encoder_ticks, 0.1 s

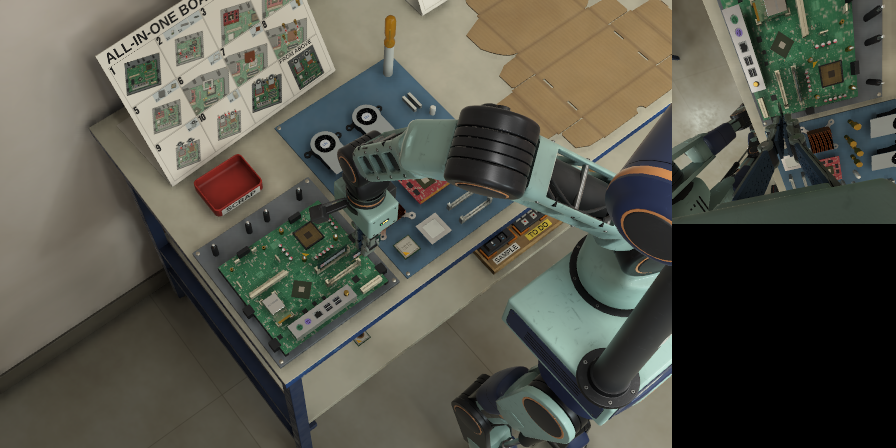R joints -66 40 -38 122 46 34 85, 364 227 100, 0 0 -100, 100 0 0, 2. Torso joints 430. Base. Camera -184 678 1521, 38 -27 -88, -61 -80 -2
1294,2505,1617,3433,2566,2431,3018,2,430,0,0,2048

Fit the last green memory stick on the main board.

1276,2538,1630,3381,2572,2445,3060,0,430,0,0,2048
